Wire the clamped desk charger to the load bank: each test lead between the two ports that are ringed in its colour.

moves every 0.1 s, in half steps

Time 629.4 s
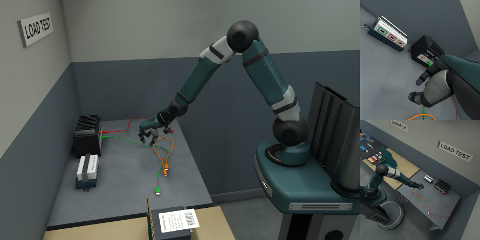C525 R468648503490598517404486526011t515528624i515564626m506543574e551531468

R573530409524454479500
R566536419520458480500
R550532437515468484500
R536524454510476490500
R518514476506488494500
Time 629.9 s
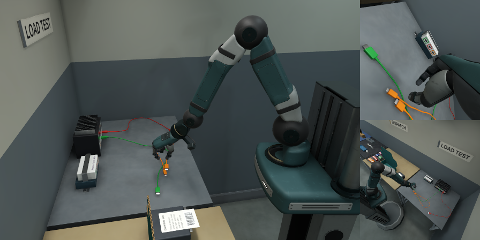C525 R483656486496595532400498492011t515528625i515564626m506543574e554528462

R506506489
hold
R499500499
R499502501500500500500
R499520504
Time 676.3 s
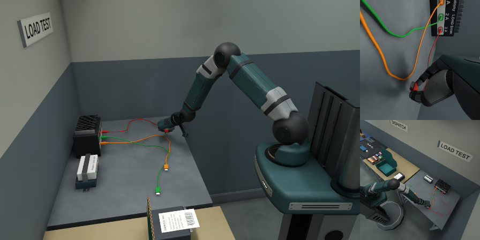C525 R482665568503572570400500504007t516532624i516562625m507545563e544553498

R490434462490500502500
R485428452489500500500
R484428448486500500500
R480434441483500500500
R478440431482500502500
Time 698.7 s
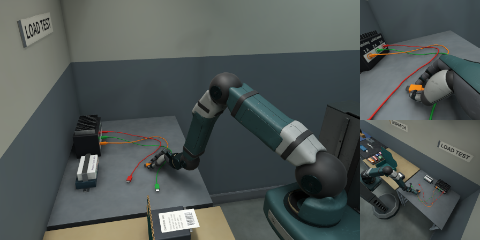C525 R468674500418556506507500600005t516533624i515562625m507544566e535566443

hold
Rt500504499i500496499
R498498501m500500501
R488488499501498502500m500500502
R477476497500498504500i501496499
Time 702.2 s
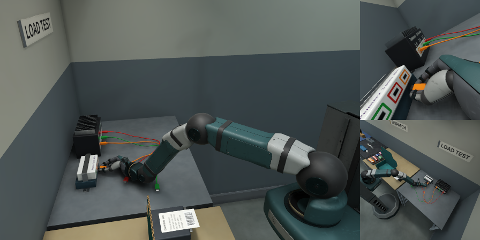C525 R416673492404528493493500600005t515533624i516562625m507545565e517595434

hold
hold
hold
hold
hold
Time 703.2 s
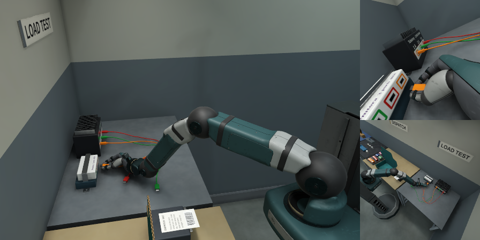C525 R419671494407536493493500600005t515532624i515561625m507544564e519590435

R505468506500496476500m500500502
R502470505500496476500m500500503
R498474505501496478500t500505499
R495480504501496482500
R496488502500498489500
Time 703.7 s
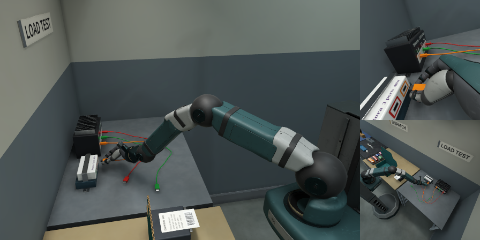C525 R419665496416553491490501599006t515532625i516562625m507544567e521580435

R498494501
R500500500499500498500
Rm500500501
R499500498
hold
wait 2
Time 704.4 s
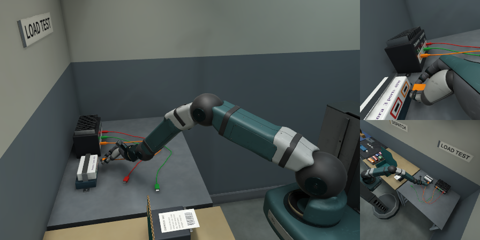C525 R419665495416554490489502599006t515532625i516562625m507544568e521579434

R496496495498498495500
R491494491496498491500
R490492492496498491500
R493494494498498495500
R496496500
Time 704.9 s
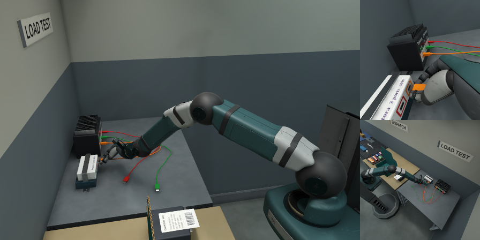C525 R417664494420558487488505599006t515532625i516562625m507544568e521578433

R496502502499500498500
R495504502
R494504501
R496502500501500502500
R497502499501502506500
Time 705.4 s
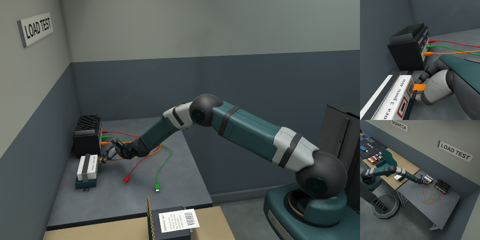C525 R416664494419558487488505599006t514532624i516562625m507544568e520580434

R499502498502504514500t502505499i500495499
R501502497504504523500
R503502497505506531500t502506499i500494499
R503504497503506531500i501493498m500500499
R501504497503504521500t502507498i501492497m500500498
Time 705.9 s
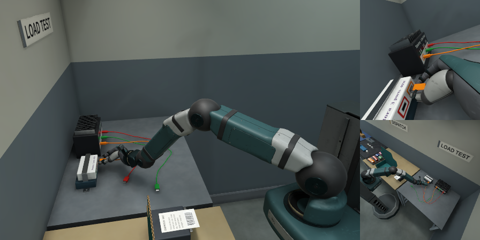C525 R416664494408539492492501600005t515533625i515562626m507544567e520583434

Rt501507498i501492498
R500498500501500502500i501493498
hold
Rt502510497i502489497
R499498498497500499500t502519494i503481494
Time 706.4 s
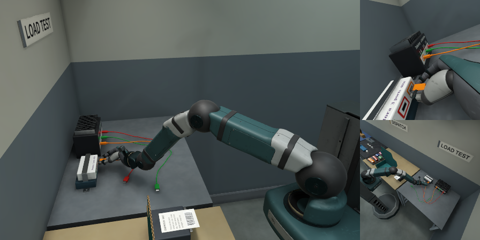C525 R416664494408538492492500600005t514533624i515561626m507544566e519585434

R498498501497500497500t504528489i505472488
R498498501493500494500t504529488i505472487m500500498
R496496500492500493500i505471487
R494496501490500492500
R493496499489500490500t505529488i504472487m500501498
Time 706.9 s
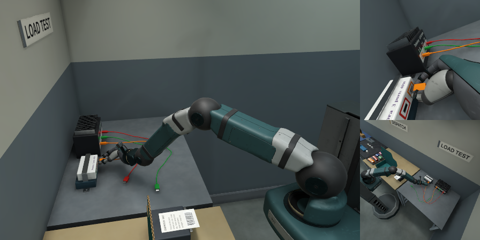C525 R416664494410543490493507599003t512534624i517560626m507544564e520583434

R492496497490500492500
R490496498492500493500
R492498497
hold
hold
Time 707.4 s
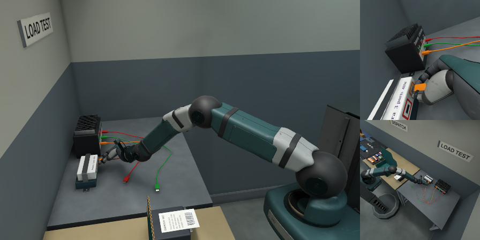C525 R415664494412546489494512599004t511534624i516560625m507545563e520581433

hold
Rt508531486i506470485
R493498499t508533485i506468484
hold
R492498497
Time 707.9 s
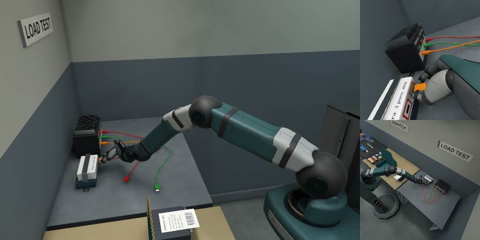C525 R415663494412546489494512599003t510535624i516560626m507545563e520581433

R492502497
R490504498
hold
hold
R490500498
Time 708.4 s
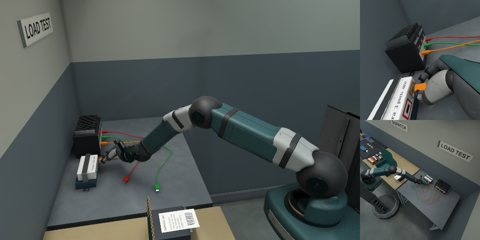C525 R415664494412546488494512599003t510535624i516560626m507545563e520581433

R490496498
hold
hold
R490502498
R490504498
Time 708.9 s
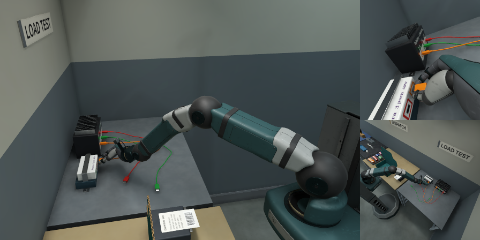C525 R415664494412546488494513599003t510535624i516560626m507545563e520581433

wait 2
R490500498
R490498498
R490496498
R490498498
R490502498
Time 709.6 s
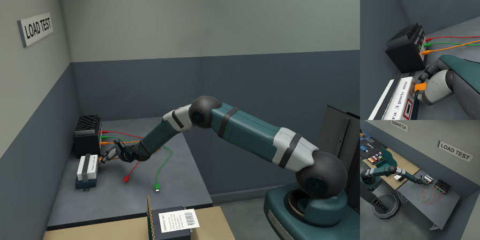C525 R415663494412546488494513599003t510535624i516560626m507545563e520581433

R490504498
hold
R490504498
R490502498
hold
R490500498
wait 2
R490498498t509535483i506465481
R490496498i507464481
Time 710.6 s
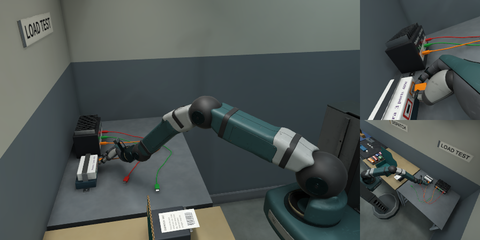C525 R415663494412546488494513599003t510535624i516560626m507545563e520581433

R489494496t510536482i507464480
R489496496
R489502496
R489508496
hold
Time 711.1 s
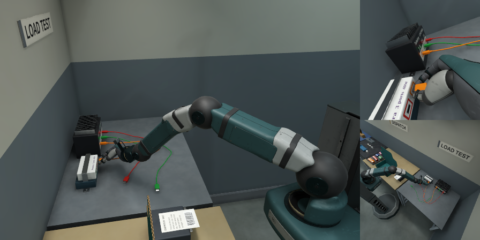C525 R415663494412546488493512599003t509536623i515561626m507545563e520581433

hold
R489502496
R489496496
R490494498500500500500
R490496498
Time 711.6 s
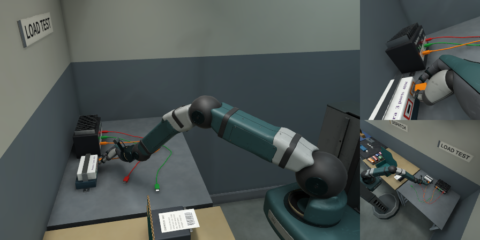C525 R415663494412546488494513599002t509536623i515561626m507545563e520581433

R489502496
R489508496
hold
hold
R489502496
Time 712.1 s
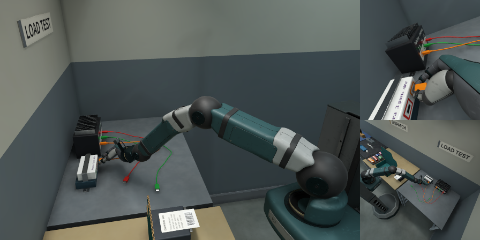C525 R415663494412546488494513599002t509536623i515561626m507545563e520581433

R489496496
hold
hold
R489502496
R489508496
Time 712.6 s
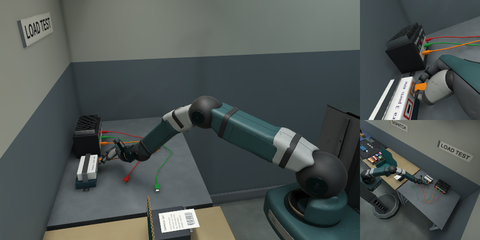C525 R415663494412546488494513599002t509536623i515561626m507545563e520581433

hold
hold
R488504497
R488502497
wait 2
R490502498t509529488i506469485
R492502497t508522492i505475490
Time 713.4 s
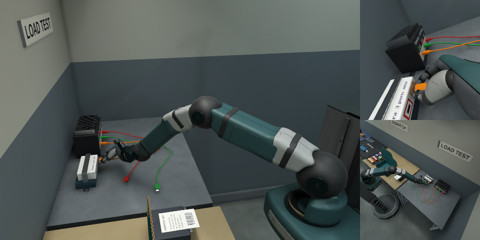C525 R415663494412546488494513599003t509536623i515561626m507545563e520581433

R495502498t507515495i503482493
R499502498t507512497i503485495
R502502499t506509498i502487496
R504500500t506507499i502488497
R507500501502500499500t504506499i501490497
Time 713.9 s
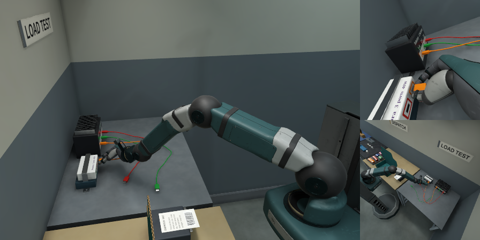C525 R416664494412546489494512599005t512534624i516562626m507545563e520581433

R511500504m499499501
R512500503t502506499i501492498m499499502
R517498503500502500500t500507498i501493498m500499503
R514498502t501506498i501494498m500500503
R507502501t501506498m500500503
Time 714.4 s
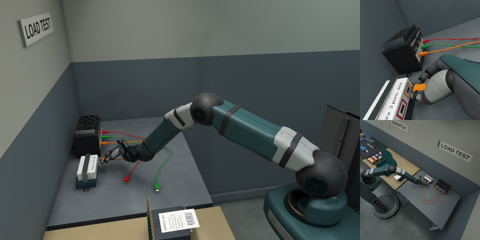C525 R419663494412546490494512599005t512533625i516561626m507544566e521579434

hold
R502500499i501494499m500500502
hold
hold
Rt501506499
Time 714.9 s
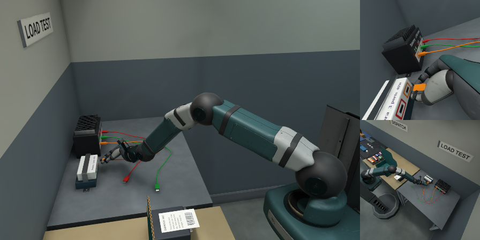C525 R419664494412547490495512599005t513533624i516561626m506544568e521579434

R501500497501500497500t501507499
R513506490505498496500
R525512482508496494500
R532518479511494495500
R531524481511494495500
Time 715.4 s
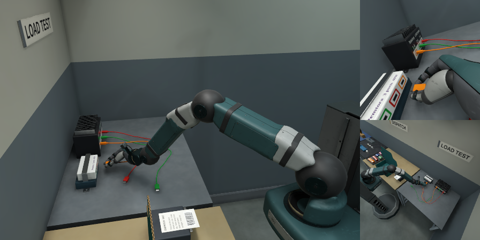C525 R424667491414550490492506599005t513533625i516561626m506544568e522576434

R526528484508496494500
R520530486506496495500
R517528488506496495500
R514526492505496498500
R509516496504498498500
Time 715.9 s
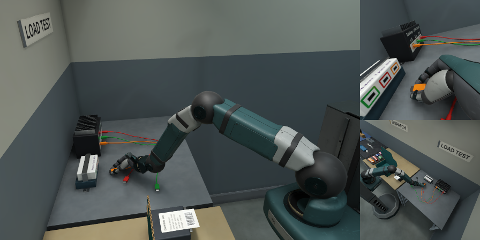C525 R429674488416554490489500599005t514533625i516562626m506544568e522578434

hold
Rt499507498i501492498
Rt498508497i501491497m500500499
Rt498506498i500493498
Rt499502499i500498499
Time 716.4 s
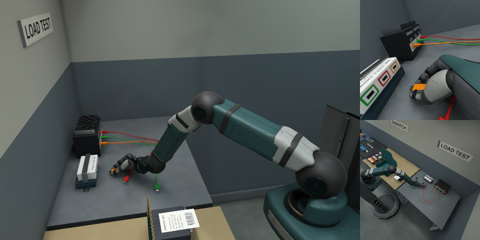C525 R429674488417554490488500599005t515533625i516562626m506544567e521578434

Rt500499500i500501500m500500501
Rt500497500i500503500m500500501
Rt500494500i500505500
Rt499483500i500515499m500500502
Rt499481499i500513499m500499504
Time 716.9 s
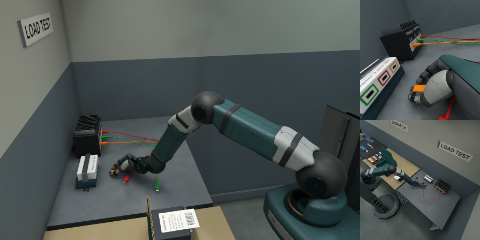C525 R429674488417555490488500599019t516524625i516572626m507544569e521578434

Rt499483499i500508499
Rt499489499i499501500m500500504
Rt499495499m500500503
R503498501t499498499
R515488504502498490500t500501500i500499500
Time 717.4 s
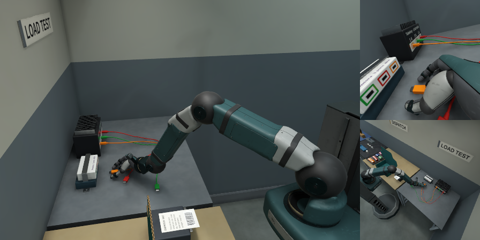C525 R430674488417555490488500599034t515511623i515576626m506543574e522578434

R532476507504496480500t501508500i501495499m500500499
R547466512505494473500t501513500i501491498m500500497
R551464512506494471500t500505501i500501500m500500501
R544468511505492473500i500500501m500500501
R535474508503494477500t499498501i499505501
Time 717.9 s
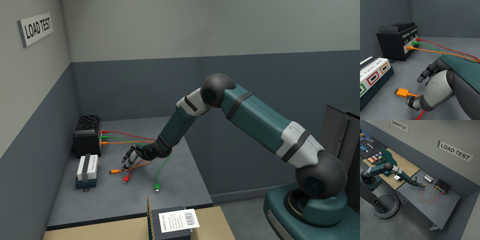C525 R441666491432573490483498598025t515518624i515573625m507543574e528564434

R520486506500496487500
hold
Ri500501500
hold
R497500499t500505500i500495500
R478508495499500503500i501496499
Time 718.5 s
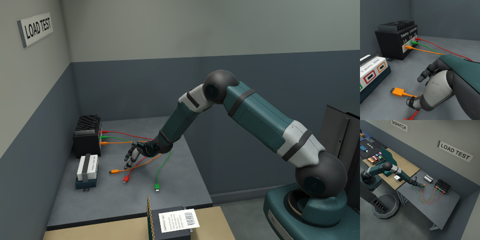C525 R443665491435575489482499598025t515519625i515574625m507543574e530562434

R461518491496500506500i500496500
R458526490497500508500t500504499i500497499
R466528493t501500500i499501501
R476530496499498503500t500504499i500497499
R483528497t500499500i500501500
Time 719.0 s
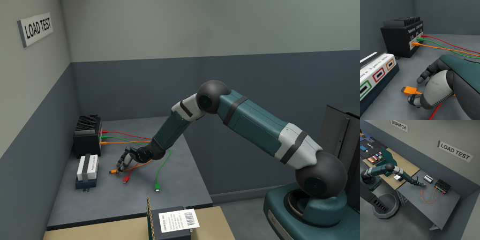C525 R434672490432572487481500598018t515524624i515571625m507543574e525570434

R493518499i500499500
R498506501
hold
Rt499502500i500498500
Rt500506499i501494499m500500498
Rt500508499i501493499m500500497
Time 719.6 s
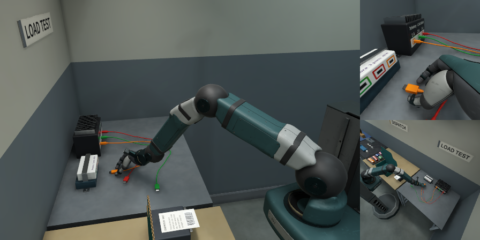C525 R433674490432572487481500598016t516525624i515568625m507543574e524572434

Rm500500497
Rm500500497
Rt499503500i500498500m500500497
Rt499501500i499500500m500500497
Rt499500500m500500497
Rt499501500
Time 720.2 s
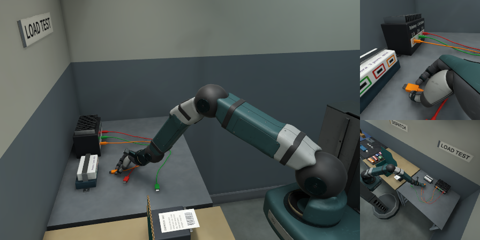C525 R433674489432572487481500598007t516531623i516563624m507544567e524572434

R500500500i500499500
Rm500500501
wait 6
R500500500499502503500
R502502499500504509500
R504504498498508514500
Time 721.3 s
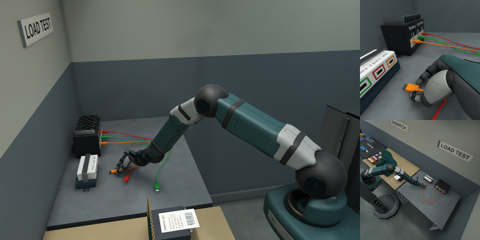C525 R433674489430570487482500598007t516531624i516563625m507543568e524572434

R504504498496510520500t500501500
R502506499497510521500
R502504499498508521500
R502504499499506516500
R502502499500504509500i500498500
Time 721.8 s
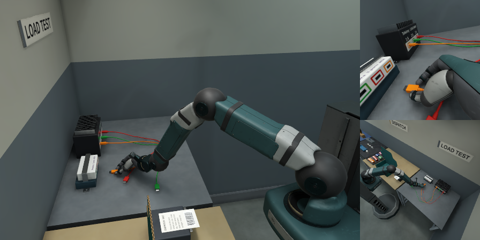C525 R433674489419557491489500599007t516532624i516563625m507543568e523575435

hold
hold
R500500500500500500500t499502500
R498498501499500503500
R491490504499502507500t500502500
R483484506500502513500i500497499
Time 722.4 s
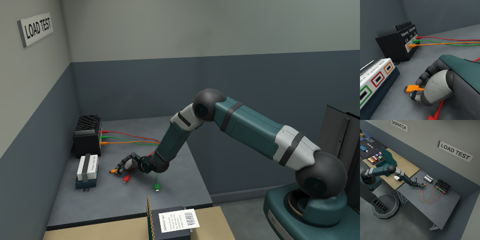C525 R433673490416554492490500600006t515532624i515563625m507543568e523576435

R479490507499504518500
R477500508500504520500t500502499
R476506509500504520500
R476506509498504519500
R476506509498504521500
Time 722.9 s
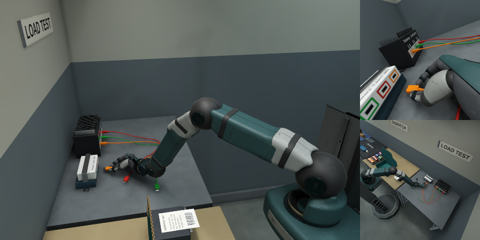C525 R426672492409540494493500600006t515532624i515562625m507543568e520584435

R476506509498502521500
R476508509499502518500
R477506508499502516500
hold
R496502502500500504500
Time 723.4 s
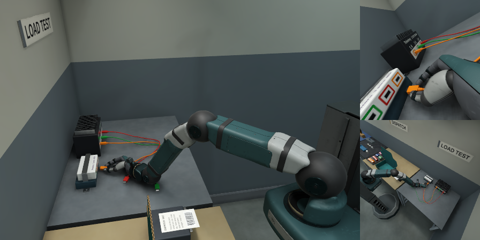C525 R420674494404526495495500600006t515532624i515562625m507543568e519594436

hold
hold
R500496500
R497492499
R495492498
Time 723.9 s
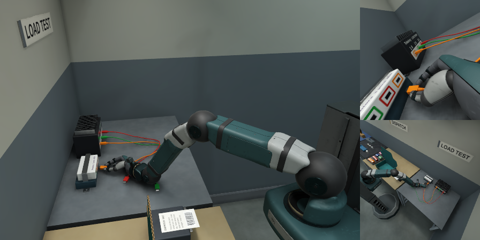C525 R420673494404526495495500600006t515532624i515562625m507543568e519594436

R493496499
R493502499
R495506498
R495508498
R496506500498500501500t500503500i500497500
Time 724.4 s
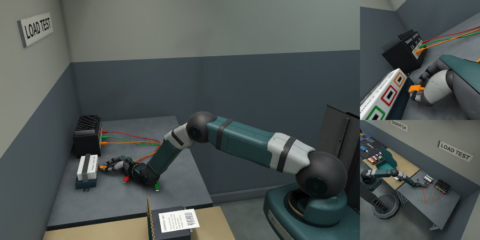C525 R419673493403526495495500600006t515532623i515562625m507543568e518595435

R496506500t500504499i500496499m500501499
R497506499i501495499
Rt501504499m500501498
Rm500500498
R498504501
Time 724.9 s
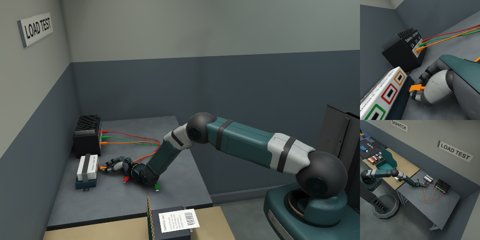C525 R419674493404526494494501600005t515533623i516563625m507545566e518595435

hold
R502502504t501504499i501494498m500500499
R510494507503502497500t501505499
R518484510503502492500
R516466510501500484500t500504499i500496499
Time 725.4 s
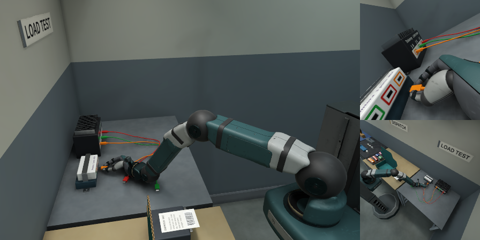C525 R420673494405529495494500600005t515533624i516562625m507544565e519592436

R509456509500498480500t500502500i500498500
R501456506500498480500m500500502
R497466503499498483500
R496480502500498489500m499500503
hold
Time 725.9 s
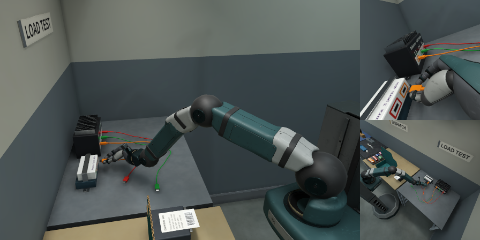C525 R421664495410543493493502600006t515532624i516562625m507544566e521580435

hold
hold
R497496499498500495500
R494492496496498491500
R494490496496498491500
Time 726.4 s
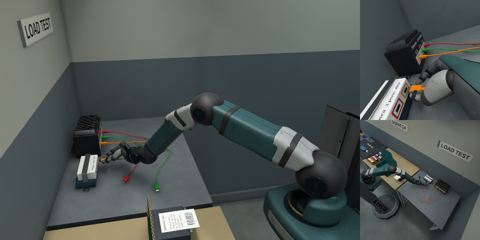C525 R420663495412547491492504600006t515532624i516562625m506544567e521579434

R494494496498498495500
R493498499
R494502501499500498500
R495504502
R496502502500500500500
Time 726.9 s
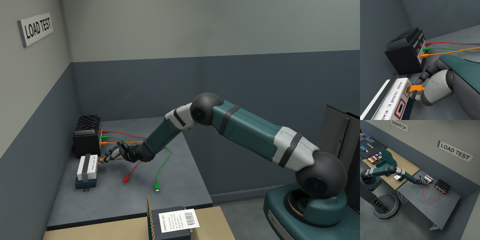C525 R419663495413549490492505600006t515532624i516562625m506544567e521579434

R496502500501500502500
R497502499502500505500
R499502498505502515500
R503502497506502524500t501504499i500496499
R501502497506502517500t501505499i500495499
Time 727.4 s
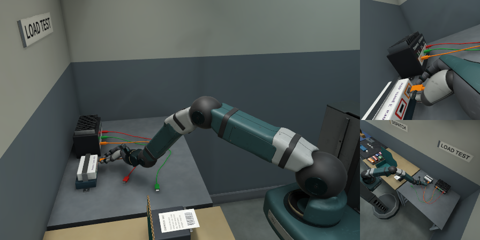C525 R419663494408539493493501600006t515533624i515562625m506544567e520582434

Rt501504499i500496499m500500499
Rt501503499
Rm501500500
R500500500m500500501
Rt501504499i501495499
Rt501508498i501491498
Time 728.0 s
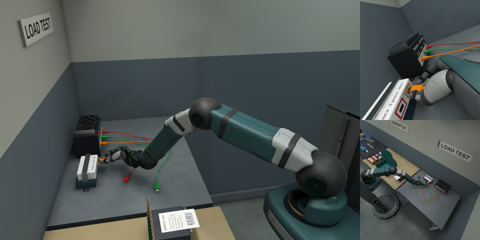C525 R419663494408538493493500600006t515533624i515562625m506544567e520583434

R497498499497500499500t502511497i502489497m500500498
R497498499497500497500m500500497
R496498500497500497500t502512497i502489497
R495500498495500498500t502514496i502486495m500501498
R493500499494500496500t502517495i503483494m500501498
